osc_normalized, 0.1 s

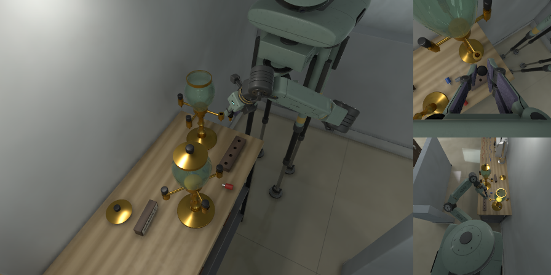R 557 -18 248, -19 -47 -86, -91 41 -2, 20. Base. Camera 1170 336 922, -52 -40 -76, -60 80 -1

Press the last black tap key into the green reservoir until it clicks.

[0.001, -0.046, 0.020, -0.013, 0.009, 0.030, 0.80, 0.000, 0.000, 0.000]
